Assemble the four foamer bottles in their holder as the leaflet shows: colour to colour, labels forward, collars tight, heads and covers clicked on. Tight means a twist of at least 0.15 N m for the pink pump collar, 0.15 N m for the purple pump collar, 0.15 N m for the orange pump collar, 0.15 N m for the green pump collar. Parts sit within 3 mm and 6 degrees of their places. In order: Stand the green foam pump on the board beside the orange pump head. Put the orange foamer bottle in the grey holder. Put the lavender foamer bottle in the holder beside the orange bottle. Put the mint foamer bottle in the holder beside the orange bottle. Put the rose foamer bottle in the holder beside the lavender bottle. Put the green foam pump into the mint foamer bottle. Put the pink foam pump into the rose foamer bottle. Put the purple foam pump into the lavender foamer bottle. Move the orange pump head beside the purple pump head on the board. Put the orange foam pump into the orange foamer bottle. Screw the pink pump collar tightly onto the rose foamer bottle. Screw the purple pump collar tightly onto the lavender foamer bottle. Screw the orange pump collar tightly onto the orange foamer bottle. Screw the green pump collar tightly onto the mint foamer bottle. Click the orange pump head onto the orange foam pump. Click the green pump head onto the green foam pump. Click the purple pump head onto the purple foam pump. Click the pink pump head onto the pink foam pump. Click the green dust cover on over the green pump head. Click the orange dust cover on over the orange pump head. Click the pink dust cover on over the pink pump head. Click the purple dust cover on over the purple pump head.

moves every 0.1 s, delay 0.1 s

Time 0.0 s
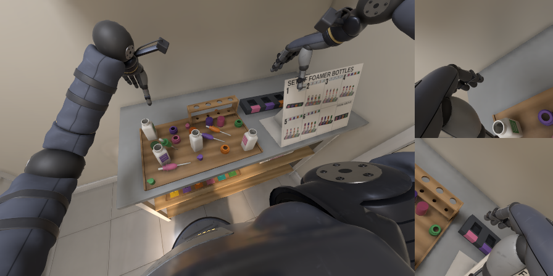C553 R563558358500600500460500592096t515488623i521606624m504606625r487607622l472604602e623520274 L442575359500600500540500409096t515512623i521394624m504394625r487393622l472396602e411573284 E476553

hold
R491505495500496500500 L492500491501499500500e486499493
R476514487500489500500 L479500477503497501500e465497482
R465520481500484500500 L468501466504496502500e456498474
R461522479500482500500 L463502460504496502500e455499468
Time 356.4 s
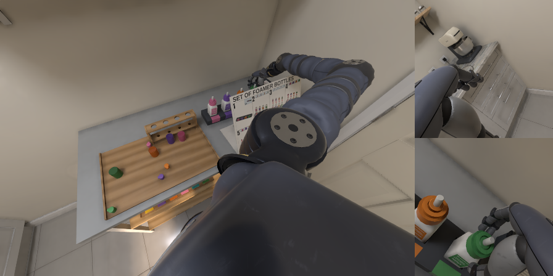C555 R568624427500600499440500580050t515514624i524579625m506579625r490540566l479539559e587553336 L359577203467594510590534474096t515512623i521394624m504394625r487393622l472396602e426529116 E446555

R499498501501487500500
hold
hold
hold
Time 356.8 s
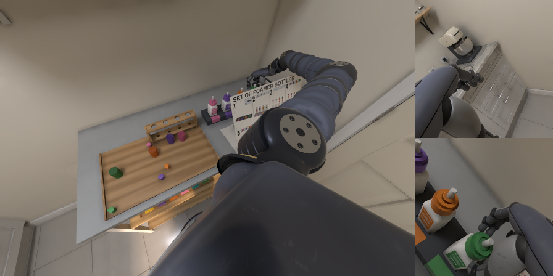C555 R568624427500600500427500568050t515514624i524579625m506579625r490540566l479539559e585554337 L359577203467594510590534474096t515512623i521394624m504394625r487393622l472396602e426529116 E446555

Rt500509500i500492500m500492500
R500501500t500504500i500499500m500498500
Rt501514498i500494499m500494498r500500498l500501499
Rt500503500i500495500m500495500r500500501l500501500
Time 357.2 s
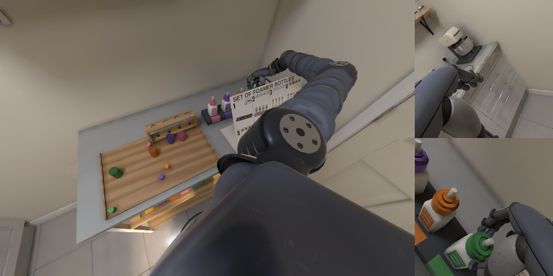C555 R568624427500600500427500568041t515519624i524575625m506575625r490540566l479539559e586554337 L359577203467594510590534474096t515512623i521394624m504394625r487393622l472396602e426529116 E446555

Rt500502500i500496500m500496500r500500501
Rt500503500i500499500m500499500r500500501
Rt502518496i499494499m500496498r500500498l500500498
Rt503530491i498488497m500490496r500500497
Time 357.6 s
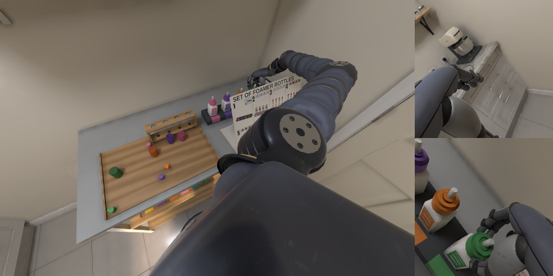C555 R568624427500600500427500568037t515520624i524573625m506572625r490540566l479540559e585554338 L359577203467594510590534474096t515512623i521394624m504394625r487393622l472396602e426529116 E446555

R500500500500508500500t503530490i498485497m499487496r500500497l501500497
R500501500499522500500t503530490i498482496m499485495r500500497
R501500499500531500500r500500497l501501498
R501500499500532500500r500500497l500500498
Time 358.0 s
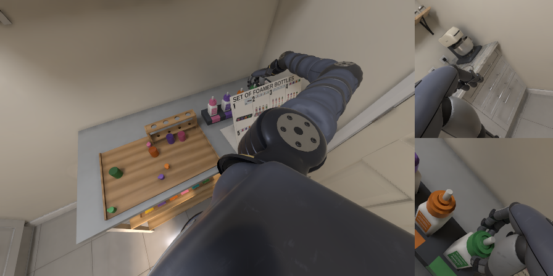C555 R568624427500600499443501582033t515524624i524573625m505572624r490540562l479540556e590551333 L359577203467594510590534474096t515512623i521394624m504394625r487393622l472396602e426529116 E446555

R500500500500529500500i498484496r500500497l500500498
R499500501500527500500t503528491i498485496m501487496r500500497l500500498
R499500500500526500500t503526492i498486497m501489497l500501498
R499501500500527500500t503525493i498487497r500501498l500501498e496489503
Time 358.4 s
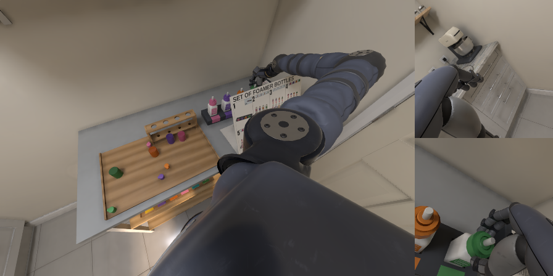C555 R568624427500600500483500599033t515524624i524573625m506572625r490540559l479540553e590542333 L359577203467594510590534474096t515512623i521394624m504394625r487393622l472396602e426529116 E446555

R499501500500528500500t503524493l500501498e497498503
R500500501500529500500i498488497m500489497
R501501501500532500500t503523493m500490497r499501499l500501499
R500501501500540500500
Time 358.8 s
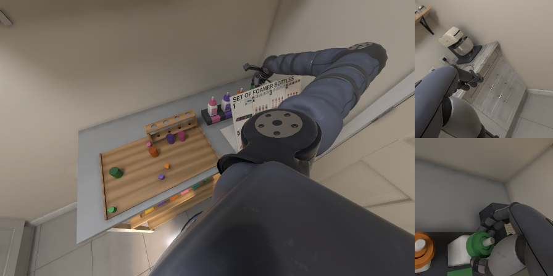C555 R568624427500600500525500597034t515524624i524573625m506572625r490541557l478541551e587542335 L359578203467594510590534474096t515512623i521394624m504394625r487393622l472396602e426529116 E446555

R500501501500548500500
R500501501500550500500t503525492i498487497m499489496r500502499
R501501501499550499500
R501501501499551499500
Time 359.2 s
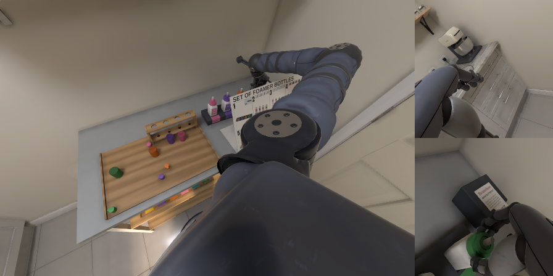C555 R568624427499600501582500558034t515524624i524573625m506572625r490542556l478542551e577547345 L359578203467594510590534474096t515512623i521394624m504394625r487393622l472396602e426529116 E446555

R500501500500550500500
R500501500500547500500t504526492i499486497m500488496
R500501500499541500500
R500501499499525500500
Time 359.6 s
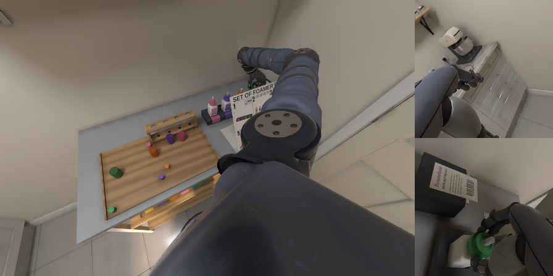C555 R568624427499600501599501489033t515524624i524573625m505572625r490543556l478542551e559555355 L359578203467594510590534474096t515512623i521394624m504394625r487393622l472396602e426529116 E446555

hold
hold
R501500500
hold
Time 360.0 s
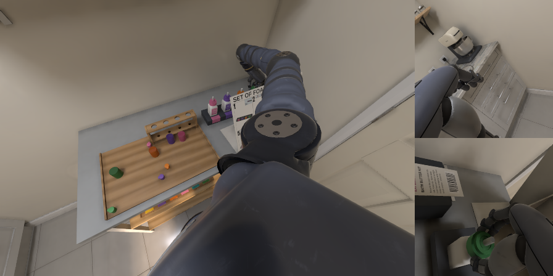C555 R568624427499600500597501475033t515524624i524573625m505572625r490543556l478542551e557556356 L359578203467594510590534474096t515512623i521394624m504394625r487393622l472396602e426529116 E446555

Rt503519495i498490498m500492498
Rt501507499i499497500m500497500
Rt500499500i500501500m500501500
Rt500498500i500502500m500502500
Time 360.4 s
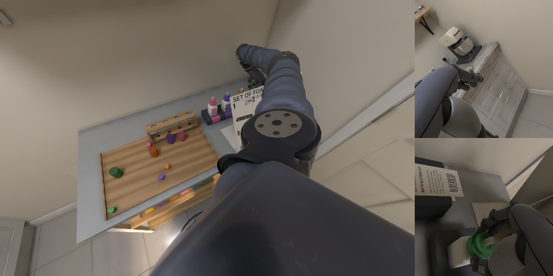C555 R568624427500600500597500475036t515523624i524574626m505573625r490543556l478542551e557556356 L359578203467594510590534474096t515512623i521394624m504394625r487393622l472396602e426529116 E446555

Rt500497500i500503500m500503500
Rt500497500i500504500m500504500
Rt500493500i500505500m500506500r500498503l501498503
Ri500502500m501504500r500498506l500499503
